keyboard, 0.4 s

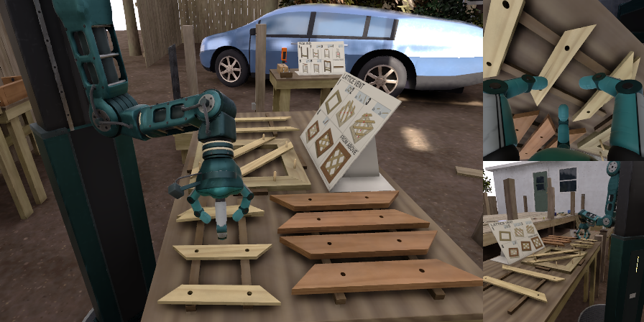R -47 405 510, 0 100 1, -8 -1 100, 56, tips 0 -36 142, 31 18 142, -31 18 141. Base. Camera 1321, -1 45 90, 100 1 0

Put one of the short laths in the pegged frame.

> a1 f6 s11 e2
